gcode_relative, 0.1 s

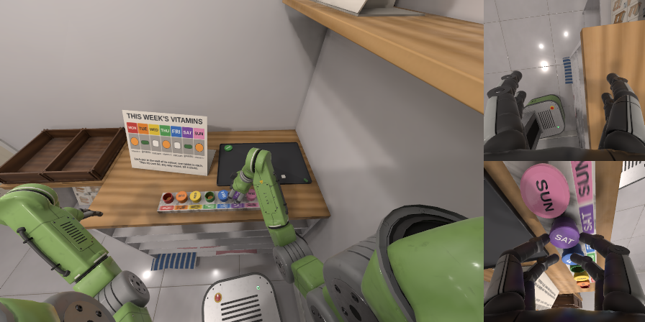R 467 -50 63, 15 33 -93, -91 41 0, 42, tips 18 -29 147, 18 30 147, -18 17 144, -18 -17 143. L 384 503 107, 8 27 -96, 96 -29 0, 126, tips 18 74 147, 18 -74 147, -18 -74 147, -18 74 147. Base. Camera 109 -14 693, 64 -12 -76, -19 -98 0

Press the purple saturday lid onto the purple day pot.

T1 G91 G1 X0.0 Y0.0 Z0.0 A0.0 B0.0 C0.0 S28.9
T1 M100 (thumb) 0.0 -5.9 1.0
T1 M100 (index) 0.0 7.0 2.0
T1 M100 (middle) 0.0 1.1 -0.2
T1 M100 (ring) 0.0 -1.2 0.5
